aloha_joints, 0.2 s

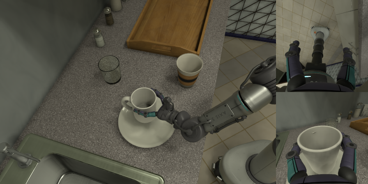R joints 93 -1 -30 55 -72 -57 -132, 437 -445 1031, 12 -99 -12, -99 -12 0, 72, tips 0 -45 96, 8 39 99, -8 38 97. L joints 126 8 81 93 125 86 -9, 275 -22 1164, 0 0 -100, 0 -100 0, 83, tips 0 50 96, 8 -49 97, -8 -49 97. Torso joints 417. Camera 665 -167 1607, -33 -46 -82, -72 69 -9
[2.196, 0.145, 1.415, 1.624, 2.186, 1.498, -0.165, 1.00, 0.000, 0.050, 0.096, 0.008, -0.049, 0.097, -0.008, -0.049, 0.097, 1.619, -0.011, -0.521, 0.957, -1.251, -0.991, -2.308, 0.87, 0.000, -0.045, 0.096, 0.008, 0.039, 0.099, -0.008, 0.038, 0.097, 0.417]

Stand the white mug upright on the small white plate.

[2.196, 0.145, 1.415, 1.625, 2.186, 1.497, -0.164, 1.00, 0.000, 0.050, 0.096, 0.008, -0.049, 0.097, -0.008, -0.049, 0.097, 1.584, -0.022, -0.508, 0.896, -1.243, -1.010, -2.330, 0.69, 0.000, -0.017, 0.097, 0.008, 0.021, 0.100, -0.008, 0.005, 0.092, 0.418]
